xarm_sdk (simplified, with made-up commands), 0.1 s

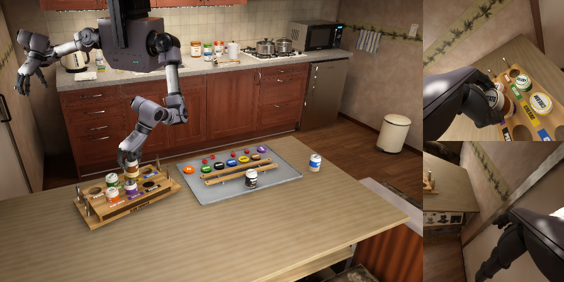R 394 -304 1190, 0 0 -100, 100 0 0, 96, tips 15 -12 123, 26 105 124, 5 106 125, -16 106 122, -40 102 103. L 552 309 1015, -1 0 -100, -87 49 0, 41, tips 15 -19 124, 23 -75 125, 5 -75 125, -12 -43 55, -28 -40 51. Base. Camera 1398 967 1673, -82 -31 -48, -36 93 1
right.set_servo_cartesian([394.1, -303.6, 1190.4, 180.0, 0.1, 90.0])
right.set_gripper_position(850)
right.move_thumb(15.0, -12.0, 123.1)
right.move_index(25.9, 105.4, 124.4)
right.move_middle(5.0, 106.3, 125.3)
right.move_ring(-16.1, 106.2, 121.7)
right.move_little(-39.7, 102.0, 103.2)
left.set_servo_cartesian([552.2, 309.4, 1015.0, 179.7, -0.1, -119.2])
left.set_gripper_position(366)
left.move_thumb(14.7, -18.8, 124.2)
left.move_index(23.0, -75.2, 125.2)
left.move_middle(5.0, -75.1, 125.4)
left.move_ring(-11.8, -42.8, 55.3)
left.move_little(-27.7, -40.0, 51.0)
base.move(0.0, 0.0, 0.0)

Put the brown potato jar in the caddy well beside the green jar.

right.set_servo_cartesian([394.1, -303.6, 1190.5, 180.0, 0.0, 90.0])
left.set_servo_cartesian([569.7, 277.2, 1018.0, 179.7, -0.1, -129.2])
left.set_gripper_position(234)
left.move_thumb(18.3, -49.8, 115.2)
left.move_index(22.2, -59.3, 122.0)
left.move_middle(5.0, -59.0, 120.8)
left.move_ring(-11.7, -42.9, 55.2)
left.move_little(-27.5, -40.2, 51.0)
base.move(0.0, 0.1, 0.0)
